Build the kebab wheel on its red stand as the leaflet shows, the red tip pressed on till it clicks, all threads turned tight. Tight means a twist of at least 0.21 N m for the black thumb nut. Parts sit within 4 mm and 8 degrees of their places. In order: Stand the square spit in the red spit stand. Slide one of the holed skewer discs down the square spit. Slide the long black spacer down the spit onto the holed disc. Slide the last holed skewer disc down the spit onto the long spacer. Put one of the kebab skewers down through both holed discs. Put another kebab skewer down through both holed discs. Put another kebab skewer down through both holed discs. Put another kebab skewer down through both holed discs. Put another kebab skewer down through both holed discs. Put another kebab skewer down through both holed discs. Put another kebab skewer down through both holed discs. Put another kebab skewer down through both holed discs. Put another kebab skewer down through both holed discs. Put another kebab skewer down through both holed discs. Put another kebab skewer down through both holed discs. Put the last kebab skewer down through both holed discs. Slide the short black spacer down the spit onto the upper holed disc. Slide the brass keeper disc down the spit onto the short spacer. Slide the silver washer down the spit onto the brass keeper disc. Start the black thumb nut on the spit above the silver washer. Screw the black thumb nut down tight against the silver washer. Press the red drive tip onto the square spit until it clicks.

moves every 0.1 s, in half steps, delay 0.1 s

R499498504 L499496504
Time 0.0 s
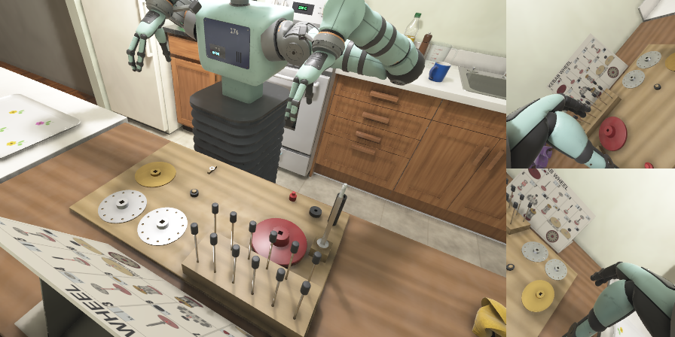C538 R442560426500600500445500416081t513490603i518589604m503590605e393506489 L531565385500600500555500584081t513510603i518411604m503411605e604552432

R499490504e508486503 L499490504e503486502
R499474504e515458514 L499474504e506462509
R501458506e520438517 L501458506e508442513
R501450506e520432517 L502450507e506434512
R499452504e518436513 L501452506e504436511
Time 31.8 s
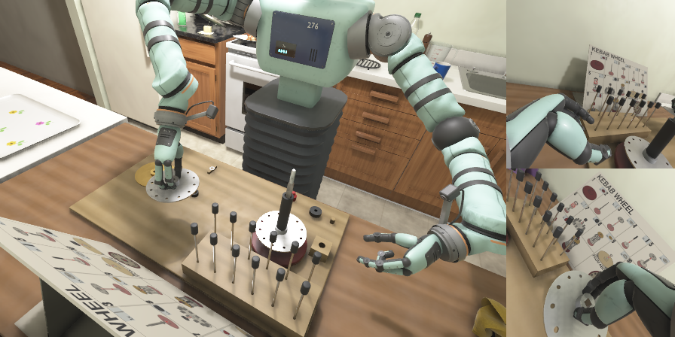C538 R467599361505600499479500402021t513522605i518554605m503556605e444522447 L560603323422543545550499587025t513487605i513435606m505464562e630579393

R592440484500490500500
R590442483501492498500
R588442483501492498500
R588440486498492499500
R585442487498492499500
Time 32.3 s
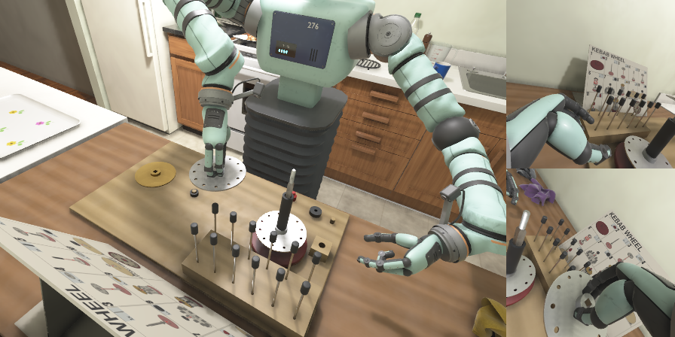C538 R492584355505600500487501401021t513522605i518554605m503556605e458514440 L560603323422543545550499587025t513487605i513435606m505464562e629579393

R568452489500494500500
R548466493500496500500
R524480498
hold
hold
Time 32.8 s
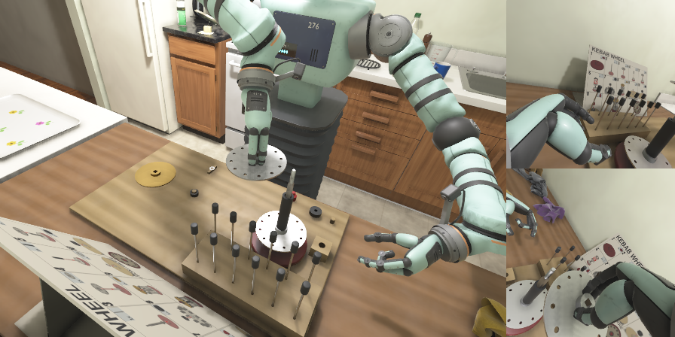C538 R508573352505600500492501400021t513522605i518554605m503556605e469510436 L560603323422543545550499587025t513487605i513435606m505464562e629579393

hold
hold
hold
hold
hold
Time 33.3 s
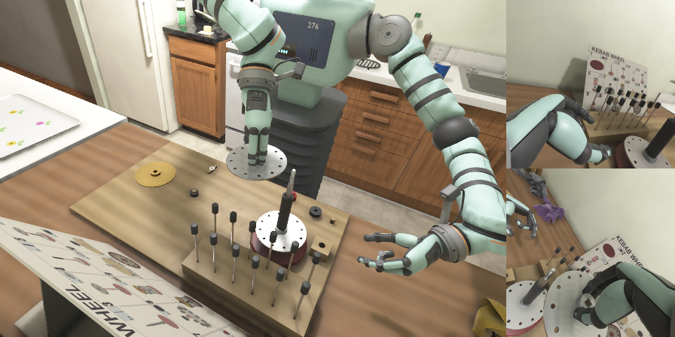C538 R508573352505600500492501400021t513522605i518554605m503556605e469510436 L560603323422543545550499587025t513487605i513435606m505464562e629579393

hold
R518496499499500502500
R544496495499502504500
R562494491500504507500
R568494489500504507500
R559496492498504506500
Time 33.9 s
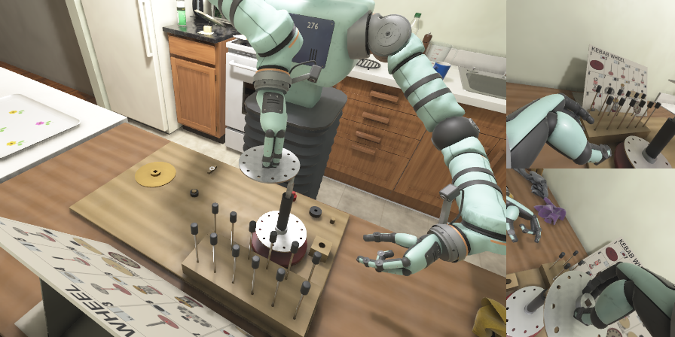C538 R516573350502600500490500400021t513522605i518554605m503556605e477511434 L559603323422543545550499587025t513487605i513435606m505464562e630579393

R540496497
R517496500499502502500
R502500504
R496506505
R498510503
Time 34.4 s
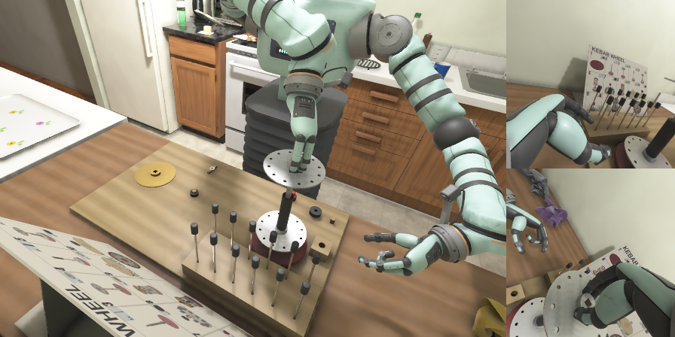C538 R526573348499600500488500401021t513522605i518554605m503556605e487512432 L560603323422543545550499587025t513487605i513435606m505464562e629579393

R500508503
hold
R499496504t501509498m500495498
hold
hold
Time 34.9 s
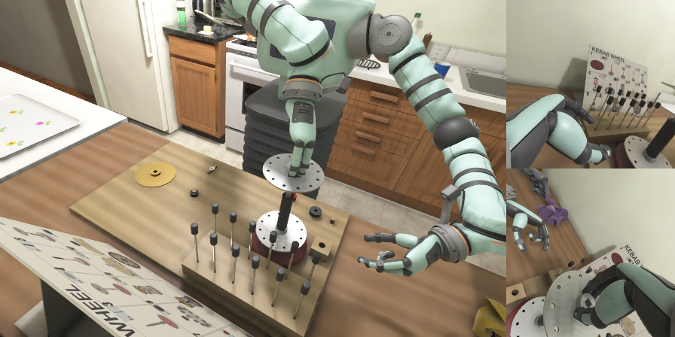C538 R526576348499600500488500401021t513522605i518554605m503556605e487514431 L560603323422543545550499587025t513487605i513435606m505464562e629579393

hold
hold
R498496506
hold
hold
hold
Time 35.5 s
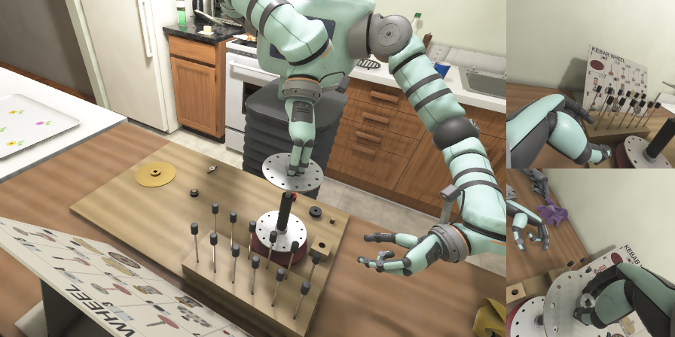C538 R525575348499600500488500401021t513522605i518554605m503556605e487513432 L560603323422543545550499587025t513487605i513435606m505464562e629579393

R499518502503498500500
R501538498504496498500
R500536500
R500528503500498500500
R501524506
